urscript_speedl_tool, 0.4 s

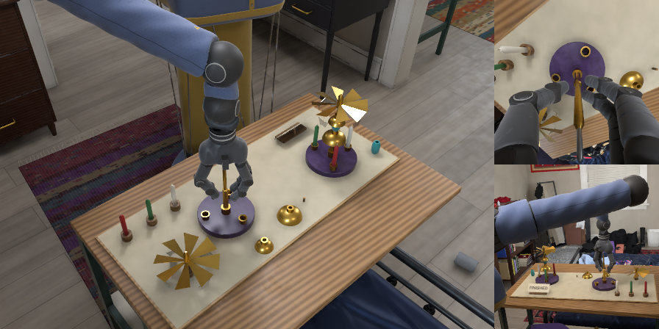R -53 885 833, 0 100 1, 99 0 14, 25, tips 0 -25 177, 15 24 178, -15 21 177. Base. Camera 1800, 0 69 72, 100 0 0

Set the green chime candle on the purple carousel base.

speedl(in_tool([0.000, 0.000, -0.139, 0.00, 0.00, 0.00]), a=5)
rq_move(213)
set_thumb([0.000, 0.000, 0.000])
set_index([0.000, 0.000, 0.000])
set_middle([0.000, 0.004, 0.001])
set_base([0.000, 0.000, 0.000])
